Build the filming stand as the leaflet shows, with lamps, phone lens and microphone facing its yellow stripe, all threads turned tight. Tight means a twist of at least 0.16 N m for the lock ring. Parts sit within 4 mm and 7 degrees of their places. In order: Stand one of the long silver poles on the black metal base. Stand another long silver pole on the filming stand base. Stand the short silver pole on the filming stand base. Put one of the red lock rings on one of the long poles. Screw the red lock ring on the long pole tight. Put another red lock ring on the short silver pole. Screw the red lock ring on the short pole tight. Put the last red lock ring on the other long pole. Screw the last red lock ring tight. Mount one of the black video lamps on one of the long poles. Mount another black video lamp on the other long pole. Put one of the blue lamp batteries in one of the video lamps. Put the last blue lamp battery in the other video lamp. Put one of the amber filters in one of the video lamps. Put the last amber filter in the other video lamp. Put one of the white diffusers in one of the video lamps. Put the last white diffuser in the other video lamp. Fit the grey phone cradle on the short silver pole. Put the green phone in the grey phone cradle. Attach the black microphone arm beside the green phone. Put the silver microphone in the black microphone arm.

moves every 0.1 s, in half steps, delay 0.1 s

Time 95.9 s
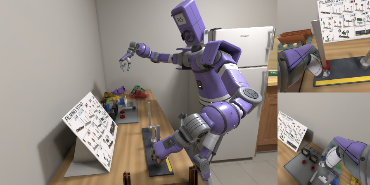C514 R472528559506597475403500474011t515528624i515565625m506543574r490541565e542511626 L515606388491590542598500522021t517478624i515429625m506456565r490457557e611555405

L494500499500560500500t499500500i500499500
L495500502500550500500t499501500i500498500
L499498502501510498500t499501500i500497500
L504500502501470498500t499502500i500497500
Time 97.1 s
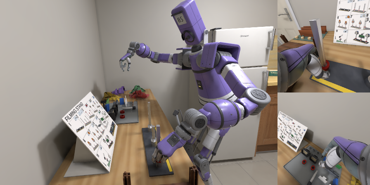C514 R472529559506597475403500474011t515528624i515565625m506543574r490541565e542511626 L516606388471590532573500568027t515482625i515424625m506456573r490460565e620556406

L502500505500408500500m500500501
L502502505500396500500
L499500506500388500500
L497500507499392497500t500496500i500503500
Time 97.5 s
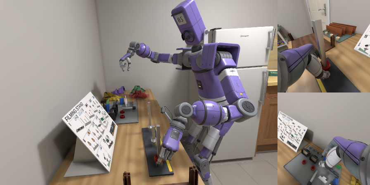C514 R472528559506597475403500474011t515528624i515565625m506543574r490541565e542511626 L516605388456590506513500599027t515482625i515424625m506457574r490460566e617571418

L496502509499398497500t500495499
L496502509501418498500t500486497i501513498m500500498r500500498
L498502504501488498500t500499500i500501500m500500501r500501500e481498506
L502502496500554496500t501490498i501510498m500500499r500500499
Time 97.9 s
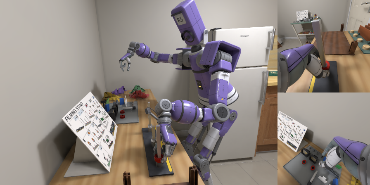C514 R472529559506597475403500474011t515528624i515565625m506543574r490541565e542511626 L515605389461590479453500588021t514477624i515427625m506457573r490460565e596580433

L505502494499594497500t502483496i502519495m500500497r500500497
L503502493501606498500t500478494i502521494e611454423
L501500494503608499500t499479495i502518496m500500497r500500497
L501500494503610499500t498483496i502516496m500500497r500500497
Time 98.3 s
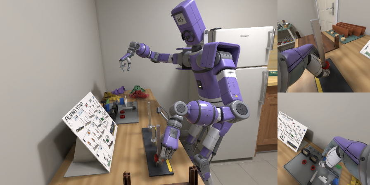C514 R472529559506597475403500474011t515528624i515565625m506543574r490541565e542511626 L515606388458590507518501598019t517477624i515429625m506457570r490460562e612575422

L501500494502596501500t498485497i503514497m500500497
L499500493502580501500t498488497i502513497m500500497r500500497
L499500493502574501500t498490498i501511498m500500497r500499497
L497500492502572501500t499491498i501510498m500500497
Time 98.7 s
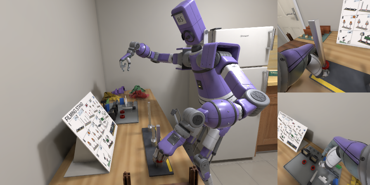C514 R472529559506597475403500474011t515528624i515565625m506543574r490541565e542511626 L515606388472591532575500566019t516477624i516428625m506456567r490460559e621558407

L495500491500572500500t499492498i501509498m500500497r500499498
L495500493500572500500t498492498m500499498r500499499
L494500495502570501500t498495499i500505499
L495500496502564501500t499499500i499500500m500500501r500500501
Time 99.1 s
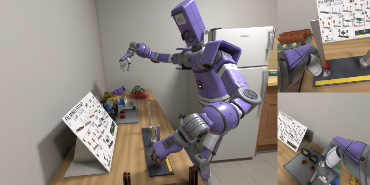C514 R472529559506597475403500474011t515528624i515565625m506543574r490541565e542511626 L515606388491590542598499521021t517478624i516429625m506456564r490458557e610555405

L495498497501558503500t499500500i500499500m500501502r500501501
L495498502500548500500t500501500i500498500
L496498503500510500500t500502500i500498500
L502498501500472500500t500502500i500497500
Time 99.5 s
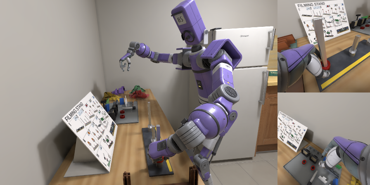C514 R472529559506597475403500474011t515528624i515565625m506543574r490541565e542511626 L515606388506590543599500484024t516480624i515427625m506457565r490459557e589551408

L506498501500452500500i500499500
L506498501500442500500t500501500i500499500m500500501r500500501e601512484
L506500501500432500500t499501500m500500505r500501505
L505502504500426500500m500500506r500501506
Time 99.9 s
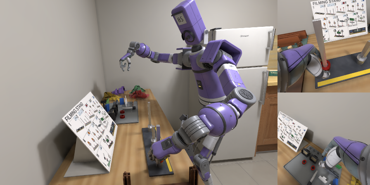C514 R472528559506597475403500474011t515528624i515565625m506543574r490541565e542511626 L515606387491591542598500521026t516482624i515425625m506457566r490459558e605555406

L505500509502426501500t499501500i500499500m500500506r500501506e567510504
L504498511503426504500m500500504r500500504e548540525
L504500506501426503500e526556537
L503500504500420500500m500500502
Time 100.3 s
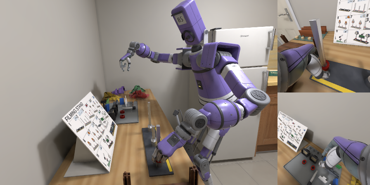C514 R472528559506597475403500474011t515528624i515565625m506543574r490541565e542511626 L516606388470590531573500568027t515482624i515424625m506457573r490460565e620557407

L502502505500408500500
L500500504500396500500
L499500506500388500500
L498500508501388498500t500497500i500502500e388554579
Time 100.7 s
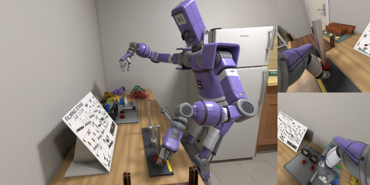C514 R472528559506597475403500474011t515528624i515565625m506543574r490541565e542511626 L516605388456590506514500599027t515483624i515424625m506457574r490460566e617572419

L496502509499396497500t500495500i500504500e380528569
L496502509499412497500e391506556
L497500507499446497500t500501500i500504500
Lt500492498i500507499m500500499
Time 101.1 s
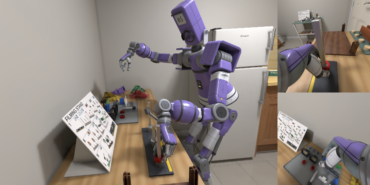C514 R472528559506597475403500474011t515528624i515565625m506543574r490541565e542511626 L515605389462590477448500586022t515479624i515427625m506457574r490460566e595580433

Lt501481495i502518496m500500497r500500497
Lt502472492i503526492
Lt502476493i503523493m500500497r500500497
Lt502478494i503521494m500500497r500500497
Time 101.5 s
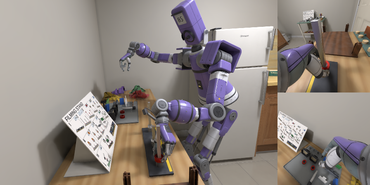C514 R472529559506597475403500474011t515528624i515565625m506543574r490541565e542511626 L515605388464590476446501584019t515477624i515429625m507457572r490460563e592579435

L501502503t502481496i503518496m500500497
Lt501484497i502515497m500500497r500500497
L501502503t500487497i501513497m500500497r500499497
Lt500491498i501510498m500500497
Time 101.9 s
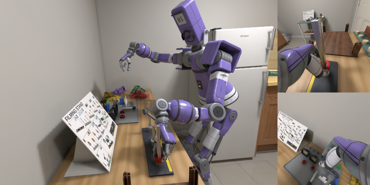C514 R472528559506597475403500474011t515528624i515565625m506543574r490541565e542511626 L515605389464590476446501584019t516476624i516428625m507457568r490460560e592579435

Lt499494499i500508499m500500497r500499498
Lt499496499i500506499m500499498r500499499
L500502500502522501500r500499499
L502504496503558499500r500499500
L503502493500588500500t499495499i501508498
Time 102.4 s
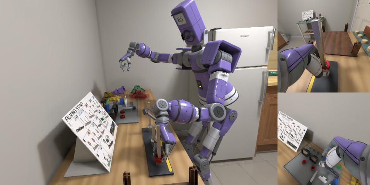C514 R472529559506597475403500474011t515528624i515565625m506543574r490541565e542511626 L515606389462590478450501587020t516477624i515427625m507456564r490458557e594579434

L503502493500604500500t500491499i502511498e615468427
L501500494502610501500t499488498i502513498m500499499r500499499e607444416
L498500495502610501500t499485497i502515497
L496500494502604501500t499486497
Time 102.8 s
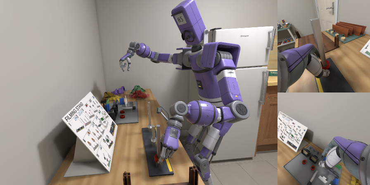C514 R472528559506597475403500474011t515528624i515565625m506543574r490541565e542511626 L516606388458591507518500598020t516477624i515428625m507456564r490457557e615573420

L495500496502588501500t500489498i502513498m500500499
L495500496501578503500t500491498i501511498
L496500494501574503500t501493498i501510498
L495500493502574501500t501494499i501508499
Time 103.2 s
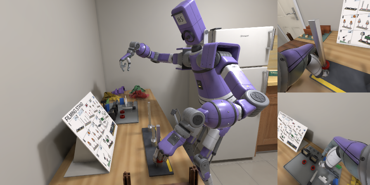C514 R472528559506597475403500474011t515528624i515565625m506543574r490541565e542511626 L515606388472591532575500566020t514476624i515428625m507455563r490457556e620558407

L494500495502572501500t500494499i501507499
L493500497501574503500t499495499i500505499
L494500499499566502500t500498500i500501500
L494500499497560501500t499500500i500499500
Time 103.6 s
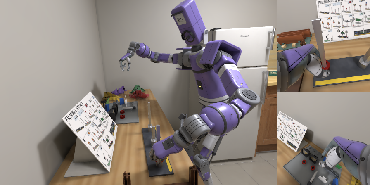C514 R472528559506597475403500474011t515528624i515565625m506543574r490541565e542511626 L515606388492590543598500519021t516478624i515429625m507455563r490457556e607556406

L494500499498556499500t499500500i500498500
L497500501500524500500t499501500i500498500
L502498501498480499500t499501500i500497500
L508500497499452497500t500499499i500498500
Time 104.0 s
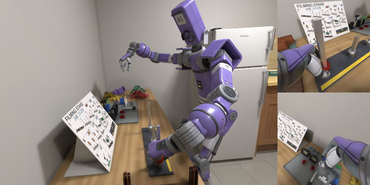C514 R472529559506597475403500474011t515528624i515565625m506543574r490541565e542511626 L514606388506590544599501485026t516482625i515427625m507455563r490457556e589551409

L507500499500442500500
L504500500500434500500t500501500m500501504r500502503e602500483
L505500503500428500500i500499500m500501506r500501505
L505500507502426501500m500500506r500501505e573504500
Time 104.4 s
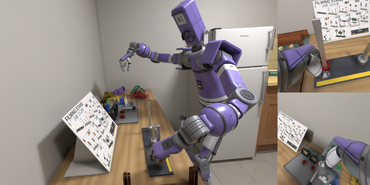C514 R472529559506597475403500474011t515528624i515565625m506543574r490541565e542511626 L515606387489590541597500526026t515481624i515425625m507455564r490457557e609555405

L505500509501426503500t500501500m500500506r500501506e550538526
L503500508501424503500m500500505e528556538
L502500505500418500500m500501504r500501504
L503502504501408498500
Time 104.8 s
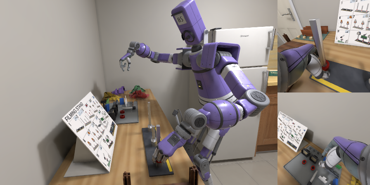C514 R472528559506597475403500474011t515528624i515565625m506543574r490541565e542511626 L516606389469590530570500572028t515482624i515424625m507456572r490459564e621560409

L503500504500396500500
L499500506498392499500
L497500510498388499500t500497500i500502500m500500501
L496500509501396498500t500495500i500505500
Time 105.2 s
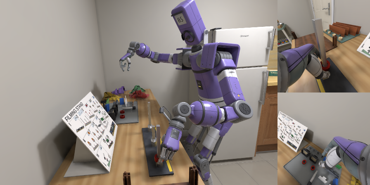C514 R472528559506597475403500474011t515528624i515565625m506543574r490541565e542511626 L516606388456590502506500600028t515483624i515424625m507457574r490460566e613576423

L496502509501416498500
L497502505499480497500e471498510
L501504498500548496500t500489498i501510498m500500498r500500498
L503502493501590498500t501480495i503521495m500500497r500500497
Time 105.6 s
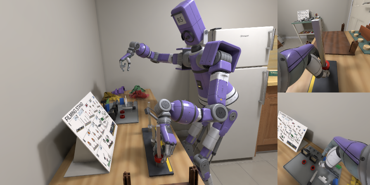C514 R472529559506597475403500474011t515528624i515565625m506543574r490541565e542511626 L515606389460590480456500590022t515479624i515426625m507457574r490460566e596580434

L503500495501606498500t501477493i503523493m500500497e609460426
L501500494501610498500i503521494m500500497r500500497
L498502495503608499500t500482495i502519495m500500497r500500497
L498500495504600502500t500484496i502518496m500500497
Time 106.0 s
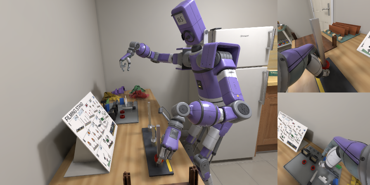C514 R472528559506597475403500474011t515528624i515565625m506543574r490541565e542511626 L515606388459591510525501597019t516476624i515428625m507457571r490459563e616573419

L498500495504584502500t500485497i502517496m500500497r500500497
L496500494502574501500t500487498i502516497m500500497
L497500492502572501500t500489498i501514497m500500497r500499497
L495500493502572501500t500489498i501512498m500500497
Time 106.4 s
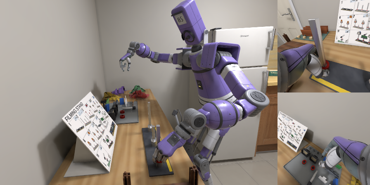C514 R472528559506597475403500474011t515528624i515565625m506543574r490541565e542511626 L515606388474591534579500562019t515476624i515428625m507457567r490459559e620558407

L494500495500576500500t500490498i501510498r500499498
L493500497500572500500t499494499i501505499
L495500497502562501500t499499500i500501500m500500501r500501501
L494500499502556501500t499500500i500499500m500500502
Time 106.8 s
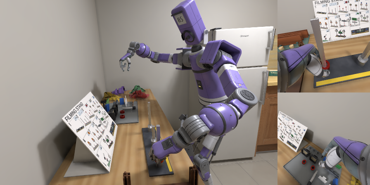C514 R472529559506597475403500474011t515528624i515565625m506543574r490541565e542511626 L515606388494590542599500514021t517478624i515428625m507457564r490458557e605556407

L493498501500548500500t498501500i500498500
L496498503500512500500t499501500i500498500
L502498501500472500500t499502500i500497500
L506498501500452500500t500501499i500498500
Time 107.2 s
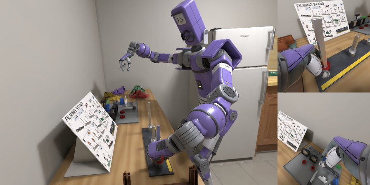C514 R472529559506597475403500474011t515528624i515565625m506543574r490541565e542511626 L514606388505590543599500486025t516481625i515426625m507457566r490459558e590552409

L506498501500440500500i500499500e604514484
L505500503500428500500t500502500m500500504r500500504
L506502505502422501500t499501500m500500506r500500505e591504495
L505500509502424501500m500500506r500500506e565526516
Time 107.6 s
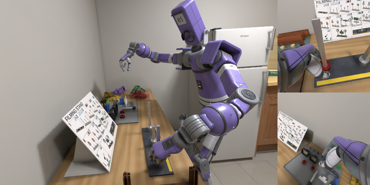C514 R472529559506597475403500474011t515528624i515565625m506543574r490541565e542511626 L515606387488591540596499529027t516482624i515424625m507457567r490459559e611555405

L505500509502422501500e544542528
L502500505501422503500i500499500m500500502r500500503e524554538
L502500505500414500500
L502500505500402500500
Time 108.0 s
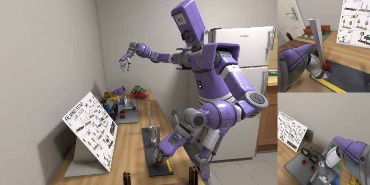C514 R472529559506597475403500474011t515528624i515565625m506543574r490541565e542511626 L516606389467590528566500576027t515483624i515424625m507457573r490460565e621563410

L502500505500394500500
L498500508500388500500
L496500509499392497500t500495500i500504500m500500501
L495502511499398497500e378518568
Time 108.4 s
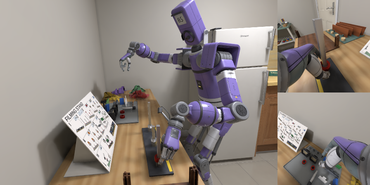C514 R472528559506597475403500474011t515528624i515565625m506543574r490541565e542511626 L516606388456590499498500600028t515483624i515423625m507457574r490460566e610578426

L496502509499422497500i500505500
L497500507499460497500
Lt501488498i501512498m500500498r500500498
Lt502478494i503522494m500500497r500500497
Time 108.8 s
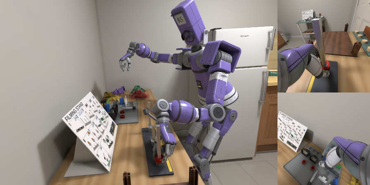C514 R472529559506597475403500474011t515528624i515565625m506543574r490541565e542511626 L516606389463590476446500584022t515479624i515427625m507457574r490460566e592580437

Lt502476494i503524493m500500497
L499502502503502499500t502476493i503525492m500500497r500500497
L499500502503508499500t503476493m500500497r500500497
L500500500500518500500t503478494i503524493m500500497
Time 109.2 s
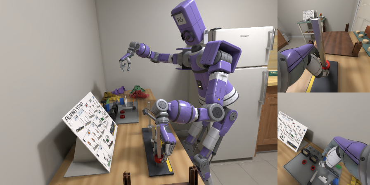C514 R472528559506597475403500474011t515528624i515565625m506543574r490541565e542511626 L515606389463590476446500584019t515476624i515428625m507457571r490459563e591580437

L500500500500534500500t502479494i503522493m500500497r500500497
L501500498500544500500t501481494i503521494m500500497
L501500498500548500500t501482495i503519495m500500497r500499497
L501500498502542501500m500500497
